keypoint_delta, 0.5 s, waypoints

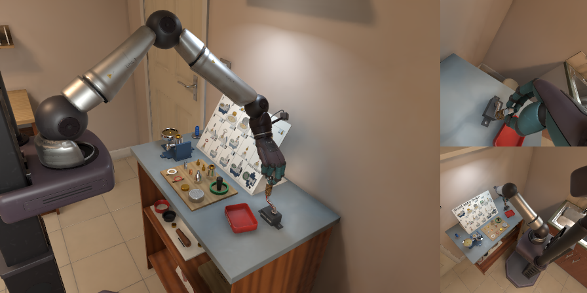R 195 558 790, -3 100 5, 49 6 -87, 11, tips 15 33 124, 24 59 125, 5 59 125, -10 43 56, -22 42 51. Base. Camera 713, 3 49 87, 100 -6 0

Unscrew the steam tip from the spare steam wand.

R502501507489500460499499516t501513496i499495498m500495498r500500500l500500500 B500500500
